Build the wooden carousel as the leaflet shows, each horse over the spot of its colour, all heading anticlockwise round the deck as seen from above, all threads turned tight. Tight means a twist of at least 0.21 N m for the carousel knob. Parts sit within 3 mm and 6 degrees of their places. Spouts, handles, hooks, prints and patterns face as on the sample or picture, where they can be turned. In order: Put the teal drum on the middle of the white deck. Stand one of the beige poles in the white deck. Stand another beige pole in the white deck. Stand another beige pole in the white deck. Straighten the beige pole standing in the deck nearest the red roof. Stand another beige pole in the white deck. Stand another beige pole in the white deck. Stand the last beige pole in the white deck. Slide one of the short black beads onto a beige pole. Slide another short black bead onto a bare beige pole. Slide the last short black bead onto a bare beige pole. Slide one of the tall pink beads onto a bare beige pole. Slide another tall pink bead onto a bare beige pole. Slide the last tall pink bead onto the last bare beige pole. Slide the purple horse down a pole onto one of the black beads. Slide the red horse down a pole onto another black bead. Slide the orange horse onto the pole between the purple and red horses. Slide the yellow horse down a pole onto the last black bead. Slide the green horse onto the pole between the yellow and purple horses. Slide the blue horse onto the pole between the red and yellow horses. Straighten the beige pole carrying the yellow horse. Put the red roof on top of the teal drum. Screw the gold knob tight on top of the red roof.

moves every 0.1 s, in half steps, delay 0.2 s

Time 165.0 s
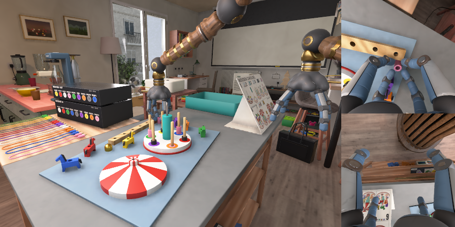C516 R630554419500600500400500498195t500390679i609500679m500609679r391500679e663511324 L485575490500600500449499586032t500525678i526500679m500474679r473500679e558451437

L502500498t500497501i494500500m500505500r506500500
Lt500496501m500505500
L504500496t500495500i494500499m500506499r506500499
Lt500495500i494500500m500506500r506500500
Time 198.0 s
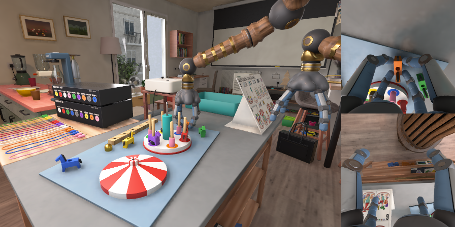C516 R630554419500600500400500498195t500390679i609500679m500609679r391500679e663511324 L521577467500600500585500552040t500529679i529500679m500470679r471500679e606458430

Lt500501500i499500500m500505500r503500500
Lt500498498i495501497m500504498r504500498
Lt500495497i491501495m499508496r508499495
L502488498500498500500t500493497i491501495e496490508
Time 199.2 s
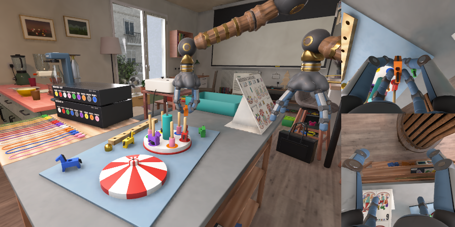C516 R630554419500600500400500498195t500390679i609500679m500609679r391500679e663511324 L518554458500600501566499575032t500526678i525498678m502474678r476502678e612444434

L477450429498430498500e479450523
L477450429498430500500e479450521
L477452427498430500500
L479452427498430500500m496505498r505494498
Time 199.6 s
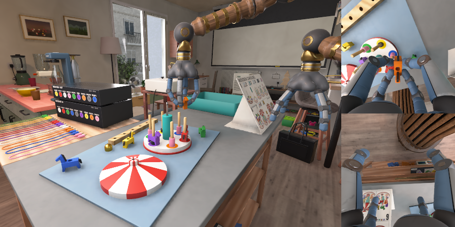C516 R630554419500600500400500498195t500390679i609500679m500609679r391500679e663512324 L513542443500600501519499598032t500526678i525499678m502474678r476502677e610433439

L479450429498430500500
L479450429498430500500
L479452429498430500500
L479462429500430500500m495506497e455458516
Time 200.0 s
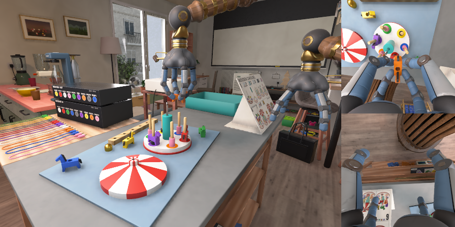C516 R630554419500600500400500498195t500390679i609500679m500609679r391500679e663512324 L508531428499600501466499594032t500526678i525499678m502474678r476501678e604423443

L479476429500430500500e444466514
L482508437498440498500
L486552454498456500500
L493570472498474500500
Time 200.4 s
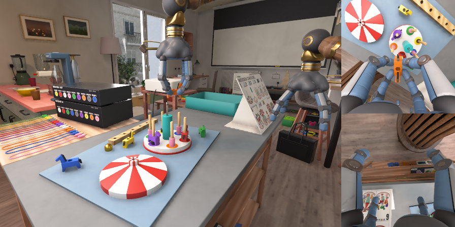C516 R630554419500600500400500498195t500390679i609500679m500609679r391500679e663512324 L503525412500600501422499563032t500526678i525499678m501474678r476501678e594414446

L500558488
L502534496
L504514496500500502500
Li494506497m494506497
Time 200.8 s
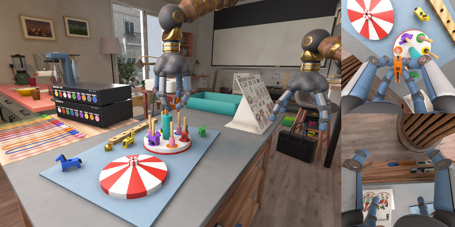C516 R630554419500600500400500498195t500390679i609500679m500609679r391500679e663511324 L502538408501600500413501549032t500526678i525499678m501474678r476501678e586421446

hold
hold
L502512500
L502528500
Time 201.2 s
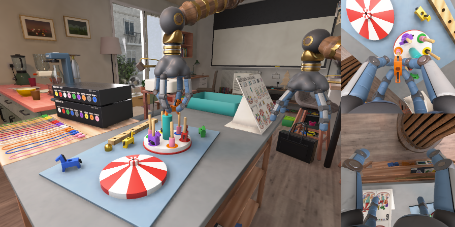C516 R630554419500600500400500498195t500390679i609500679m500609679r391500679e663511324 L502539407500600500413500549032t500526678i525499678m501474678r476501678e587423446

L502536498
L502536498
L502524498
L502512498
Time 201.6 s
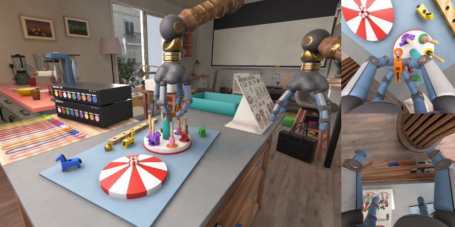C516 R630554419500600500400500498195t500390679i609500679m500609679r391500679e663511324 L502545408500600499413500549032t500526678i525499678m501474678r476501678e586427446

L502508498
L502510498
L502510498
L502508498
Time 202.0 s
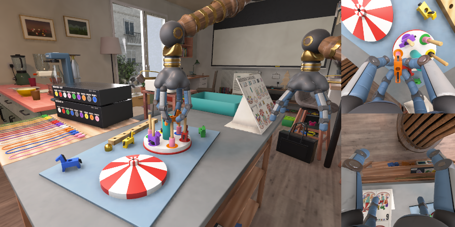C516 R630554419500600500400500498195t500390679i609500679m500609679r391500679e663511324 L502550408500600500413500549032t500526678i525499678m501474678r476501678e586430445

L502504498
hold
hold
L504506498500498500500
